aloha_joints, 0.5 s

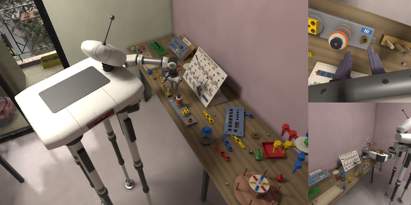R joints -69 101 89 120 80 86 117, 658 59 169, 1 0 -100, -21 98 0, 33. Torso joints 664. Base. Camera -228 -920 1334, 41 58 -70, 76 -65 -10
[-1.197, 1.756, 1.547, 2.087, 1.401, 1.495, 2.044, 0.30, 0.664, 0.000, 0.000, 0.000]

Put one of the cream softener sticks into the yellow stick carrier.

[-1.299, 1.708, 1.649, 1.925, 1.480, 1.452, 1.979, 0.25, 0.664, 0.000, 0.000, 0.000]
